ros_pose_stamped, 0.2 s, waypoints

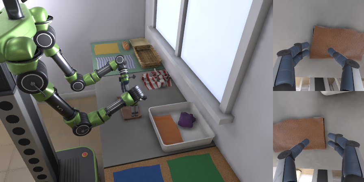R 550 -47 61, 0 11 -99, -3 -99 -11, 49, tips 0 -34 146, 12 33 147, -12 33 147. L 542 162 61, 1 -11 -99, 11 -99 11, 50, tips 0 34 145, 12 -33 147, -12 -33 147. Base. Camera 344 -1030 975, 18 78 -60, 97 -23 -1
right_pose: {position: {x: 0.5500, y: -0.0474, z: 0.0610}, orientation: {x: -0.998, y: 0.015, z: 0.000, w: 0.053}}
right_gripper: {position: 0.0495}
right_thumb: {thumb_x: 0.0000, thumb_y: -0.0337, thumb_z: 0.1456}
right_index: {index_x: 0.0115, index_y: 0.0329, index_z: 0.1471}
right_middle: {middle_x: -0.0115, middle_y: 0.0328, middle_z: 0.1468}
left_pose: {position: {x: 0.5418, y: 0.1618, z: 0.0612}, orientation: {x: 0.997, y: 0.056, z: 0.001, w: 0.053}}
left_gripper: {position: 0.0496}
left_thumb: {thumb_x: 0.0000, thumb_y: 0.0339, thumb_z: 0.1454}
left_index: {index_x: 0.0115, index_y: -0.0328, index_z: 0.1467}
left_middle: {middle_x: -0.0115, middle_y: -0.0327, middle_z: 0.1466}
base: {forward: 0.0000, left: 0.0000, turn_left: 0.000}

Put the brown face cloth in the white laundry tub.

right_pose: {position: {x: 0.5501, y: -0.0478, z: 0.0503}, orientation: {x: -0.999, y: 0.002, z: 0.002, w: 0.053}}
right_gripper: {position: 0.0496}
right_thumb: {thumb_x: 0.0000, thumb_y: -0.0338, thumb_z: 0.1456}
right_index: {index_x: 0.0115, index_y: 0.0321, index_z: 0.1470}
right_middle: {middle_x: -0.0115, middle_y: 0.0321, middle_z: 0.1467}
left_pose: {position: {x: 0.5414, y: 0.1623, z: 0.0505}, orientation: {x: 0.998, y: 0.047, z: 0.004, w: 0.051}}
left_gripper: {position: 0.0499}
left_thumb: {thumb_x: 0.0000, thumb_y: 0.0342, thumb_z: 0.1455}
left_index: {index_x: 0.0115, index_y: -0.0330, index_z: 0.1467}
left_middle: {middle_x: -0.0115, middle_y: -0.0330, middle_z: 0.1466}
base: {forward: 0.0000, left: 0.0001, turn_left: 0.000}
